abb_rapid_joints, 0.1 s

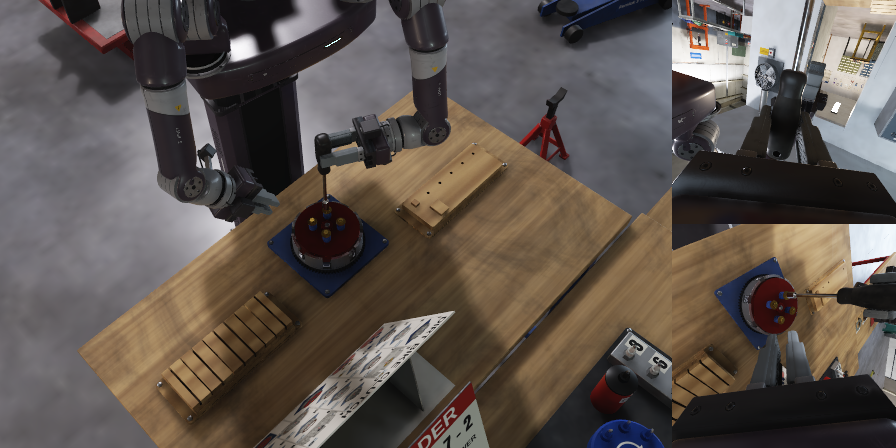R joints 33 15 64 83 -133 -52 112, 345 -221 1089, 5 65 -76, 7 76 65, 12. L joints -10 42 63 61 -99 -91 15, 336 -82 1137, -32 -95 -3, 95 -32 -1, 33. Torso joints 930. Base. Camera 1092 -546 2173, -48 31 -82, 57 82 -2
T_ROB_R: MoveAbsJ [32.7,14.8,63.6,82.6,-133.2,-51.5,112.1], vmax, fine, tool0;
T_ROB_R: g_MoveTo 12.2;
T_ROB_L: MoveAbsJ [-9.6,41.8,62.5,61.4,-99.4,-90.6,14.7], vmax, fine, tool0;
T_ROB_L: g_MoveTo 32.7;
Set_torso [930.1];
Set_base [0.0,0.0,0.0];

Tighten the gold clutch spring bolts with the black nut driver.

T_ROB_R: MoveAbsJ [32.8,14.9,63.6,82.6,-133.2,-51.6,112.1], vmax, fine, tool0;
T_ROB_L: MoveAbsJ [-9.4,42.6,62.3,60.8,-99.6,-90.7,14.7], vmax, fine, tool0;
T_ROB_L: g_MoveTo 22.7;
Set_base [0.1,0.1,0.0];
